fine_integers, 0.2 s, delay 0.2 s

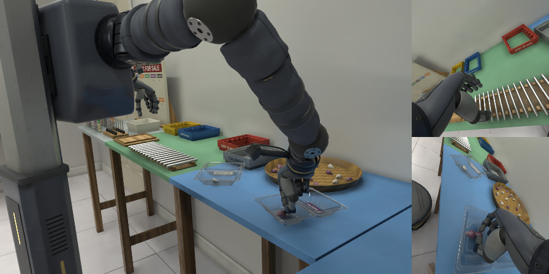R 248 -484 13, 0 0 -100, 78 63 0, 3, tips 18 33 107, 19 57 107, 7 45 64, -10 43 57, -22 41 52. L 420 220 185, 0 0 -100, -100 0 0, 60, tips 15 -10 124, 21 -84 125, 4 -84 125, -12 -85 122, -27 -87 109. Camera -387 -807 352, 73 65 -22, 66 -75 -5
24790,-48369,1315,-13517,-28314,-39,313,1751,3283,10691,1858,5689,10730,665,4504,6366,-1003,4294,5661,-2162,4125,5184,41994,21982,18480,22228,-22174,3,5966,1509,-973,12428,2096,-8445,12546,408,-8434,12539,-1242,-8527,12166,-2748,-8690,10878

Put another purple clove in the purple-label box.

26136,-48291,3982,-14261,-27955,-37,1873,1650,2323,10608,1647,6929,10714,665,4385,7117,-1001,4227,6087,-2162,4025,5434,42004,21974,18476,22227,-22174,2,5967,1520,-944,12429,2093,-8463,12546,405,-8419,12536,-1245,-8511,12165,-2748,-8694,10876
